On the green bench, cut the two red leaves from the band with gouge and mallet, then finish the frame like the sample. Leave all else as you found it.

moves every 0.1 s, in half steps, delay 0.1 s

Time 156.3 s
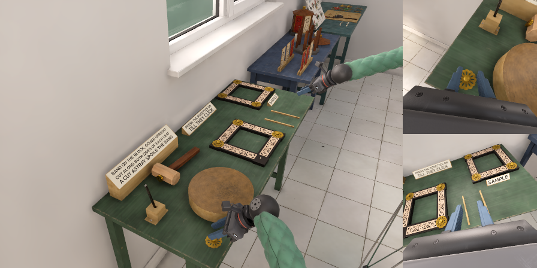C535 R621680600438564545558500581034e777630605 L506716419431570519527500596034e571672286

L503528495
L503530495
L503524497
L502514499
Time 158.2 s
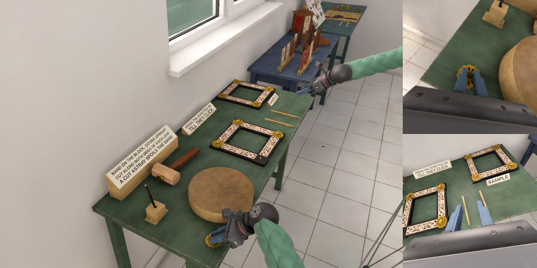C535 R621680600438564545558500581034e777630605 L506721419431570519527500596015e572674285

L504434505
L511424516500502500500e480486510
L521432536500508500500
L535446561500514500500
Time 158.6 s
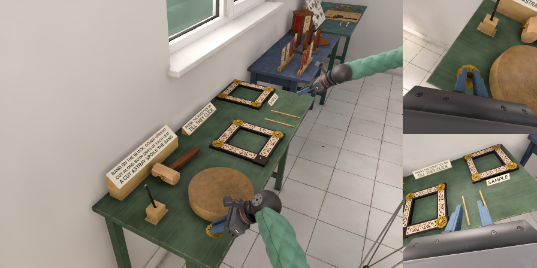C535 R621680600438564545558500581034e777630605 L508707422432570521529500596015e569670287

R501498498 L546468586500518500500
L553486601500520500500
L560494611500522500500e464568588
L562498611502524499500e467562591
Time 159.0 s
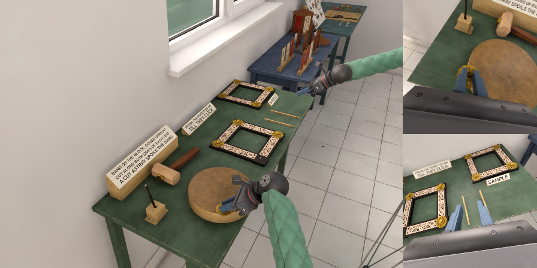C535 R621680600438564545558500581034e777630605 L519704442435570529542501591015e563682301

L562496611502524499500e470560595
L562498611500524500500e471558600
L561496613500524500500e471552607
L560500610500522500500e474548604
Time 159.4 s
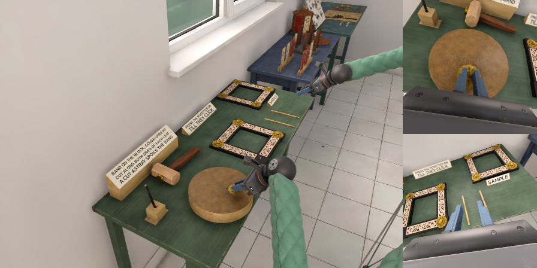C535 R621680600438564545558500581034e777630605 L531703465441570540557501583015e557693321

L562500611502524499500e477544607
L562496611502524499500e482540608
L562496609502524499500e484534609
L564496610500524500500e485530613
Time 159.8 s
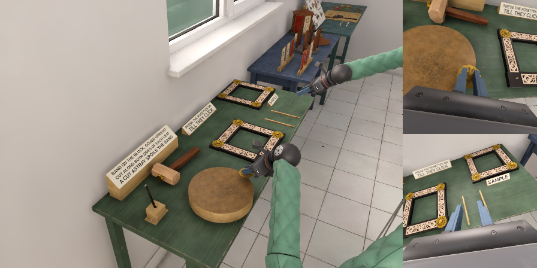C535 R621680600438564545558500581034e777630605 L544703489449570549569500572015e553702343

L563500607500524500500e490526607
L562502609502522499500e495522608
L557516602502520499500
L553530593502518499500
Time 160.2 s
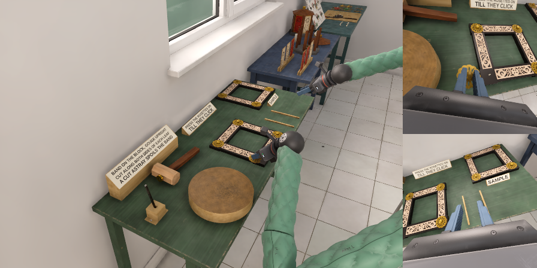C535 R621680600438564545558500581034e777630605 L557705511457570557580500561015e552706364

L543542573500514500500
L532546551500508500500
L519536530
L510522514
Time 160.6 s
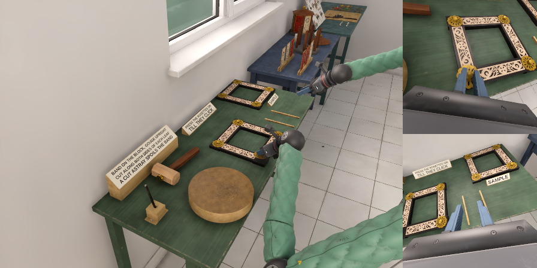C535 R621680600438564545558500581034e777630605 L564714523461570559583500555015e555712374

L503508503
hold
hold
hold
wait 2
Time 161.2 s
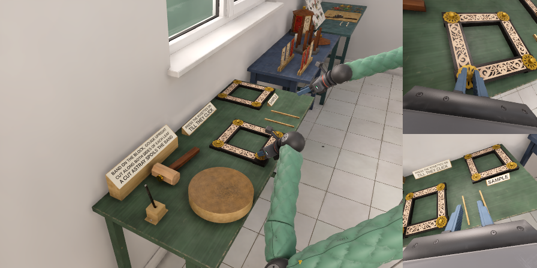C535 R621680600438564545558500581034e777630605 L564715524461570559583500555015e556712374

L499498496
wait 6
L501500496
L499504496
hold
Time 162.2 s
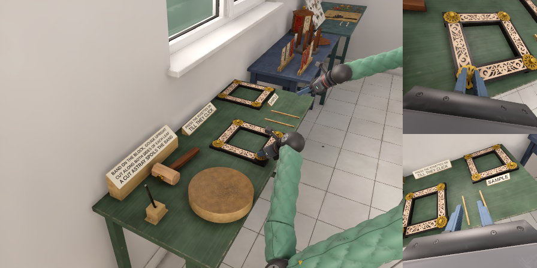C535 R621680600438564545558500581034e777630605 L564716523461570559583500555015e556713373

hold
L501500498
L501504498
L501504498
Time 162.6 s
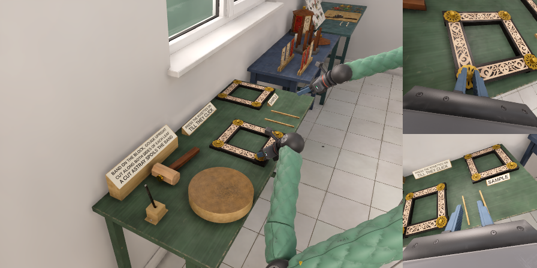C535 R621680600438564545558500581034e777630605 L564717523461570559583500555015e556713373

hold
hold
L501504498
L501510498
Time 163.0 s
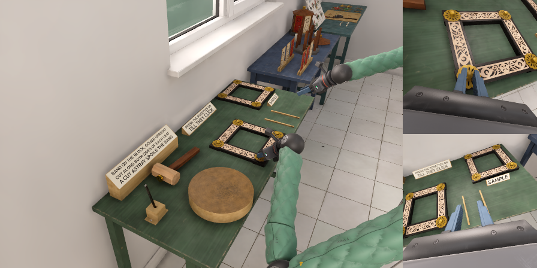C535 R621680600438564545558500581034e777630605 L564718524461570560583500555015e557713373

L501514498
L499510498
L499510498
hold
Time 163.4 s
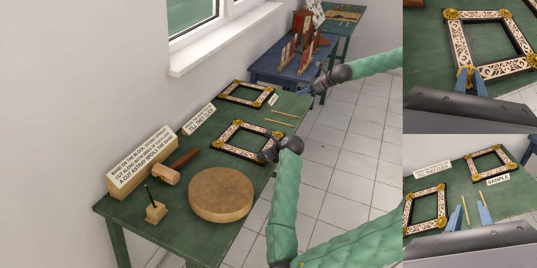C535 R621680600438564545558500581034e777630605 L564719524460570560583500555015e557714373

hold
L501502498
L501496496
L501494496
hold
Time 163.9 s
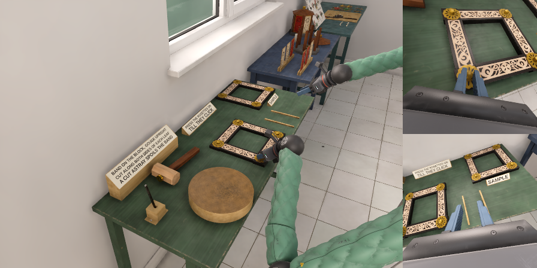C535 R621680600438564545558500581034e777630605 L564719524461570560584500555015e557714373

hold
L501494498500500500519
hold
hold
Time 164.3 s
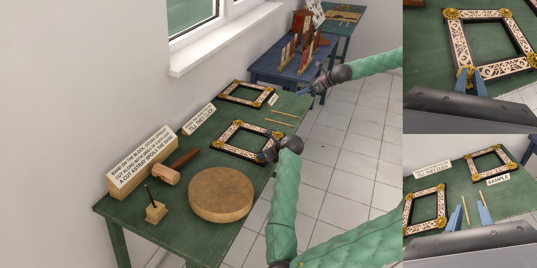C535 R621680600438564545558500581034e777630605 L564719523461570559584500555015e557714373

hold
hold
hold
L501494498
L501490498
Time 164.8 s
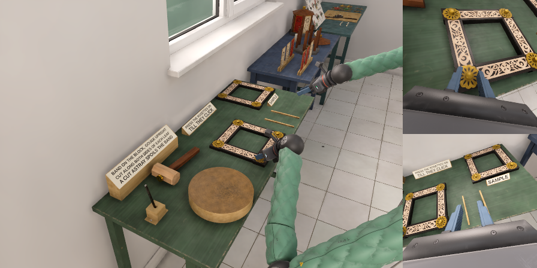C535 R621680600438564545558500581034e777630605 L564718523461570559584500555034e557713373

L498478494e488488503
L497464488
L491448478
L487432462
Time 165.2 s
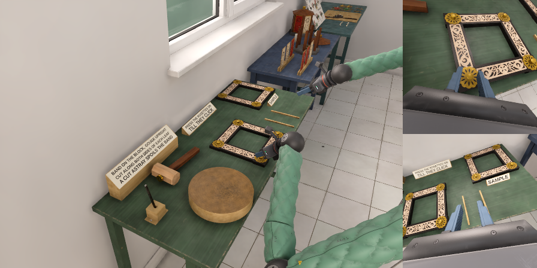C535 R621680600438564545558500581034e777630605 L562710521461570559583500555034e554710372

L477424444
L470424426
L463430411
L461442403e483452407
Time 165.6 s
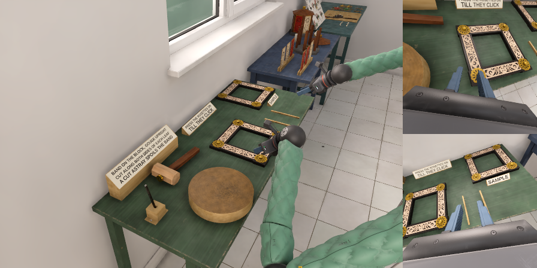C535 R621680600438564545558500581034e777630605 L557697508461570559584500555034e550702361

L457448398e486446396
L457452396
L458456402
L465462418
